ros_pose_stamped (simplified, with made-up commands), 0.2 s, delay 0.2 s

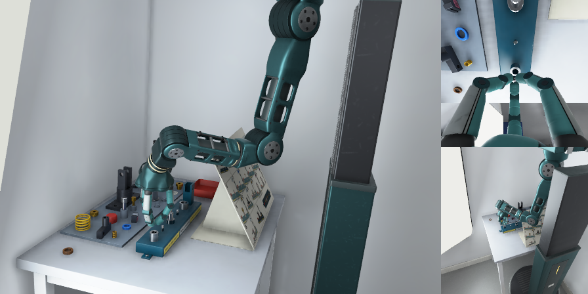R 375 184 92, 0 0 -100, -86 50 0, 6, tips 0 -12 152, 10 6 152, -9 5 153. Base. Camera -20 1106 563, 23 -94 -25, -96 -26 8
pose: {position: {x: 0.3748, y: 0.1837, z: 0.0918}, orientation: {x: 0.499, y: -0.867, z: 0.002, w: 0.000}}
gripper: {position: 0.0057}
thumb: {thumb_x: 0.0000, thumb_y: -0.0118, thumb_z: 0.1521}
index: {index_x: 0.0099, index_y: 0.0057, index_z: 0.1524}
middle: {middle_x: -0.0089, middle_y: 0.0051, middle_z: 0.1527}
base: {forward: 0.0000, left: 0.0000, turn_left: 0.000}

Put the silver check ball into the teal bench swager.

pose: {position: {x: 0.3733, y: 0.1815, z: 0.0799}, orientation: {x: 0.498, y: -0.867, z: 0.002, w: 0.000}}
gripper: {position: 0.0000}
thumb: {thumb_x: 0.0000, thumb_y: -0.0042, thumb_z: 0.1482}
index: {index_x: -0.0009, index_y: -0.0004, index_z: 0.1464}
middle: {middle_x: 0.0022, middle_y: -0.0013, middle_z: 0.1460}
base: {forward: -0.0002, left: 0.0000, turn_left: 0.000}
